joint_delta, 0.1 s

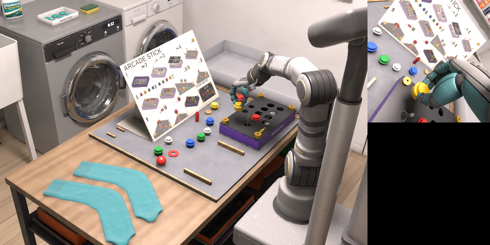R joints 56 -7 17 118 31 40 -48, 406 -194 157, 0 0 -100, 99 -17 0, 18, tips 13 24 104, 17 55 105, 4 54 105. Torso joints 500. Base. Camera -305 1063 1023, 50 -66 -55, -79 -61 1

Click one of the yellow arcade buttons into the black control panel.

R531579442439525525393485t501513496i499491497m500496498 B500500500
